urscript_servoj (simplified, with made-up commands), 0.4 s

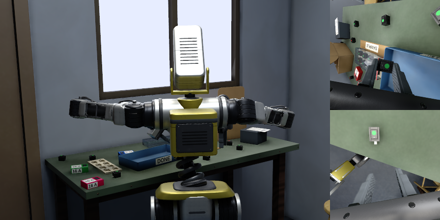R joints 67 52 -63 132 -95 105 12, 320 -182 84, -1 0 -100, 90 -43 -1, 44. L joints 95 61 -105 139 -117 36 119, 361 63 111, 35 -66 -66, -34 57 -75, 30. Torso joints 334. Base. Camera -1513 145 557, 99 -3 -16, -3 -100 -3
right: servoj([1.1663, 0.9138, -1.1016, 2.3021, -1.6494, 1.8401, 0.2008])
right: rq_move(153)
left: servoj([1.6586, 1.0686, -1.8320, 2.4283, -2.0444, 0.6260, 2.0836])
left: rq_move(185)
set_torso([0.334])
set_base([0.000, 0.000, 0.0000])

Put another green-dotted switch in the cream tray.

right: servoj([1.2347, 0.6616, -1.2832, 2.1334, -1.7551, 1.7705, 0.5094])
left: servoj([1.6867, 1.4867, -1.8491, 2.4439, -1.4428, 0.6842, 1.8394])
left: rq_move(198)
set_base([0.000, 0.000, 0.0001])
